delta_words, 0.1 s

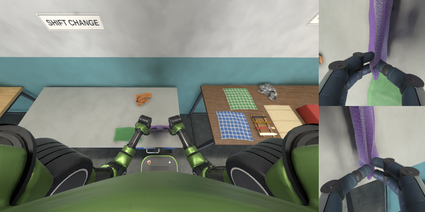R 108 926 304, 0 91 41, 1 -41 91, 0, tips 0 -9 143, 12 8 146, -12 7 145. L -100 925 303, 0 91 41, -1 41 -91, 0, tips 0 11 143, 12 -3 146, -12 -4 145. Base. Head 0 60. Camera 1822, 0 87 50, 100 0 0

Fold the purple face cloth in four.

R down 14 near 17 tipaway 0 close 1t500529481i500474486m500477487 L down 15 near 17 tipaway 0t500471482i500524486m500522488 B500500500
